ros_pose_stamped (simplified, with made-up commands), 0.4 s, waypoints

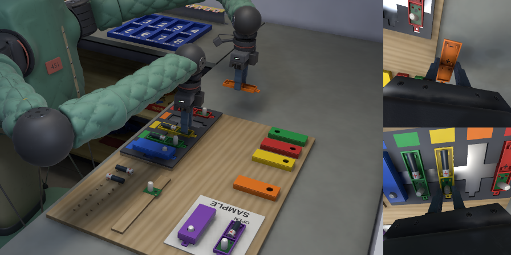R 634 -108 874, -1 0 -100, -2 100 0, 23. L 737 116 933, 0 0 -100, 12 99 0, 35. Camera 1012 -1268 1579, -26 83 -50, 95 32 4
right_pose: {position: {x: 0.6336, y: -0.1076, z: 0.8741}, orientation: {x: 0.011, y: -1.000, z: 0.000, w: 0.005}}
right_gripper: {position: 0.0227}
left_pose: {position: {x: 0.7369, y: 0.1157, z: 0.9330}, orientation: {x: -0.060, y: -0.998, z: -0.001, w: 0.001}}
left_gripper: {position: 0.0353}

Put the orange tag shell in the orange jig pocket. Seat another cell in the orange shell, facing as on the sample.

right_pose: {position: {x: 0.6324, y: -0.1101, z: 0.8881}, orientation: {x: 0.014, y: -1.000, z: -0.002, w: -0.001}}
left_pose: {position: {x: 0.7294, y: 0.1068, z: 0.9350}, orientation: {x: -0.062, y: -0.998, z: -0.001, w: 0.001}}
left_gripper: {position: 0.0292}
